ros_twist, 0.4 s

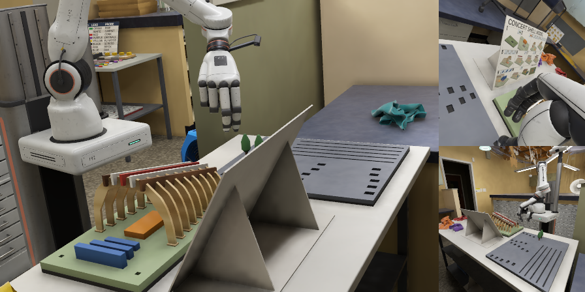R 518 178 171, -1 -6 -100, 66 -75 4, 37, tips 21 37 176, 33 96 178, 9 96 178, -14 57 94, -30 56 84. Base. Camera 1469 -928 575, -64 71 -31, 76 64 -10

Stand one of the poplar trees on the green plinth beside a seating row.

twist: {linear: {x: -0.029, y: 0.223, z: -0.053}, angular: {x: 0.01, y: -0.04, z: -0.44}}
gripper: {position: 0.037}
thumb: {thumb_x: 0.000, thumb_y: 0.000, thumb_z: 0.000}
index: {index_x: 0.000, index_y: 0.000, index_z: 0.000}
middle: {middle_x: 0.000, middle_y: 0.000, middle_z: 0.000}
ring: {ring_x: 0.000, ring_y: 0.000, ring_z: 0.000}
little: {little_x: 0.000, little_y: 0.000, little_z: 0.000}
cmd_vel: {linear: {x: 0.000, y: 0.000}, angular: {z: 0.000}}
